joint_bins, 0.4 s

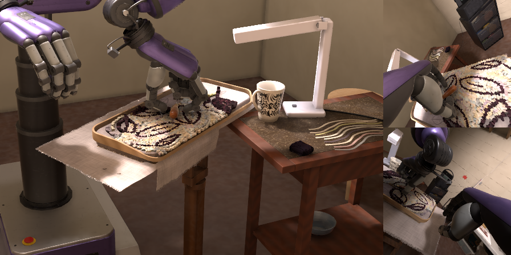R joints 66 34 -67 140 29 -86 60, 596 -32 183, 26 16 -95, 82 49 31, 40, tips 26 49 218, 37 115 219, 7 115 219, -22 116 213, -48 119 191. L joints 111 29 -120 120 81 -101 147, 600 301 66, -16 8 -98, -46 -89 0, 24, tips 29 -46 195, 29 -118 198, 11 -76 128, -18 -72 111, -38 -70 101. Torso joints 398. Camera 2106 -337 781, -82 38 -43, 41 91 2

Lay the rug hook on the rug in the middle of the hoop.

128 128 128 128 128 128 128 61 128 128 128 128 128 128 128 128 128 128 128 128 128 128 128 143 136 139 138 143 117 123 37 128 128 128 128 128 128 128 128 128 128 128 129 128 129 130 128
